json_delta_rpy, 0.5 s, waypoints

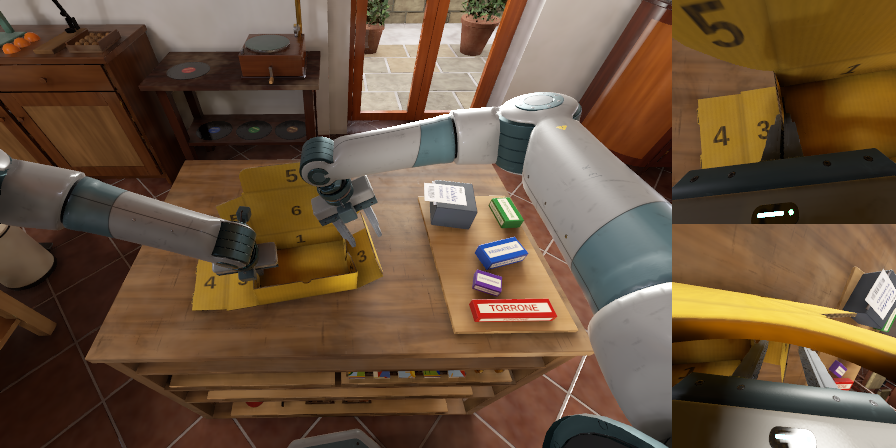R 585 -152 105, 2 -39 -92, 3 -92 39, 56. L 581 123 19, 39 1 -92, 3 -100 0, 2. Base. Head -9 49. Camera 131 -12 687, 65 -10 -75, -15 -99 0

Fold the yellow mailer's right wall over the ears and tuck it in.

{"right": {"position": {"x": 2.7, "y": -15.6, "z": 45.0}, "rotation": {"roll": 18.3, "pitch": 1.0, "yaw": 0.2}}, "left": {"position": {"x": -1.7, "y": 2.2, "z": -11.9}, "rotation": {"roll": 0.3, "pitch": 0.6, "yaw": 0.0}, "grip": 0.00}, "base": {"forward": -0.3, "left": 0.2, "turn_left": 0.0}, "head": {"pan": -0.8, "tilt": -0.6}}
